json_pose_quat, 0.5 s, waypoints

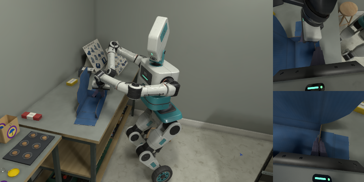R 500 -200 822, 50 -21 -84, -39 -92 0, 2. L 451 -86 877, -21 -46 -86, -91 40 1, 0. Base. Camera 789 1279 1663, -37 -81 -46, -92 37 9
{"right": {"position": [0.500, -0.200, 0.822], "rotation": [0.055, 0.940, -0.189, 0.278], "gripper": 0.002}, "left": {"position": [0.451, -0.086, 0.877], "rotation": [0.223, 0.528, -0.808, 0.138], "gripper": 0.000}, "base": [0.000, 0.000, 0.000]}

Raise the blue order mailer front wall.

{"right": {"position": [0.499, -0.202, 0.801], "rotation": [0.050, 0.948, -0.186, 0.253], "gripper": 0.000}, "left": {"position": [0.472, -0.094, 0.864], "rotation": [0.220, 0.530, -0.807, 0.139]}}
